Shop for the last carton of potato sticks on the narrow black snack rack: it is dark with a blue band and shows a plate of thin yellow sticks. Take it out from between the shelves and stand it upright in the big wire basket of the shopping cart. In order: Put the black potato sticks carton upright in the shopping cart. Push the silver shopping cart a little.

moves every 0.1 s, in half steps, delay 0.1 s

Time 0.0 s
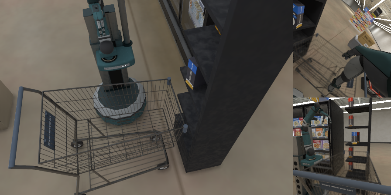C555 R426722530500600500520500402096t515488623i521606624m504606625e404739613

hold
Rt500499499i500502499
Rt500492497i500509496m500505498
Rt498485492i500514492m500514492
Rt499480487i500521486m500516488
Rt500483487i500519485m500515488
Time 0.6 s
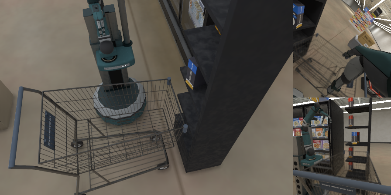C555 R426722530500600500520500402096t514478619i521614621m504615621e404739613

Rt500490491m500512490
Rt501495495
Rt501498497m500505497
hold
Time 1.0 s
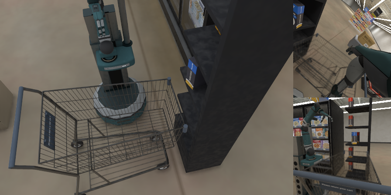C555 R426722530500600500520500402096t515464607i521629607m504629609e404739613

R512506491499500497500m500501499
R530516476499500493500
R550524460497500489500
R566532448497500485500
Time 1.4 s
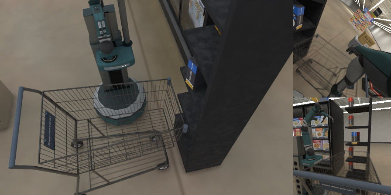C555 R430725527504600499520499402096t515464606i521630607m504630608e404739612

R575538441496502482500
R578540439497504480500
R579540441497504480500
R579542441497506480500
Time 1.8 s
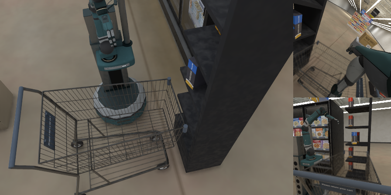C555 R446733514516599498518495402096t515464606i521630607m504631608e404738607

R579542441497508477500
R577544440497508477500
R576546442497508477500
R576548442497508477500
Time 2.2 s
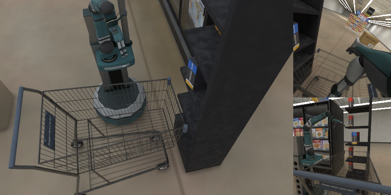C555 R465743499533594494511490401096t515464606i521630607m504631608e406738601

R576548442497508477500
R574548443498508476500
R574550443498510476500
R574552443498510476500
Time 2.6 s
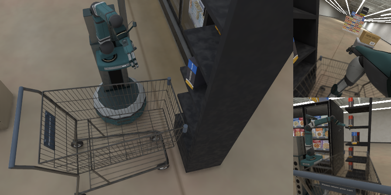C555 R480752488545589491504488401096t515464606i521630607m504631608e410738593

R574552443498508476500
R574552443499508474500
R572552442499510474500
R572552442499508474500
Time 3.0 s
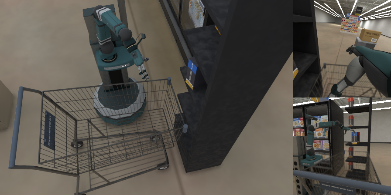C555 R496763476560579488495488401096t515464606i521630607m504631608e417739583

R574550443500508475500
R572550442501508473500
R573552440501508473500
R573552440501508473500
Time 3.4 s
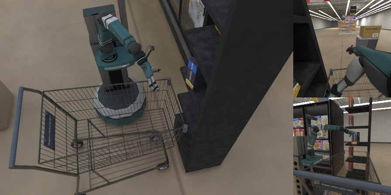C555 R512773463572567484488490401096t515464606i521630607m504631608e426744571

R575552444501506473500
R576552447501506473500
R581548454503504474500
R589546465505502475500
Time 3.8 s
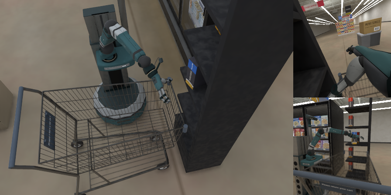C555 R529784451583553482482495402096t515464606i521630607m504631608e438753558

R592542476504500477500
R594536489505498480500
R580526497504498484500
R563518503504498489500
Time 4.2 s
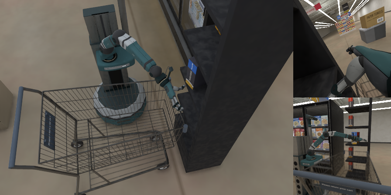C555 R551793448591540486483503401096t515464606i521630607m504631608e449765550

R542510503502498492500
R526506503500498496500
R512502502
R503500502501500498500
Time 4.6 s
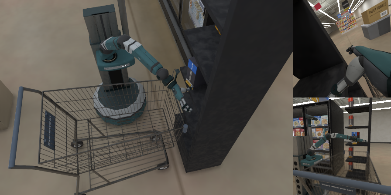C555 R558794448592536487485505401096t515464606i521630607m504631608e453769548

hold
hold
R502500501
R519502506500498500500
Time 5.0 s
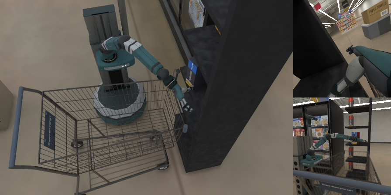C555 R558794448593536488485505401096t515464606i521630607m504631608e453769548

R538502514500496500500
R549502519501494498500
R549502523499494497500
R529502530498494499500
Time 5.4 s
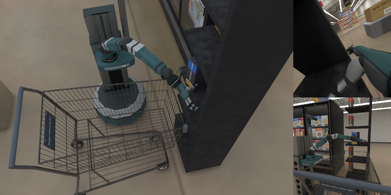C555 R568795452593535491489505401096t515464606i521630607m504631608e458774548

R504500537500496500500
R482498536
R472500530
R471500527t499498498
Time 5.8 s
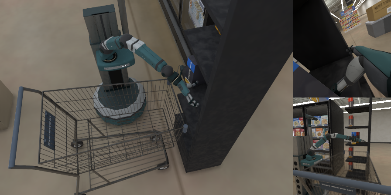C555 R565795459593535493491505401096t516465608i521630607m504631608e454767552

R473498524t499497498
R480498519500500500500
R487498511t499497498
R485498489500502500500t498497497
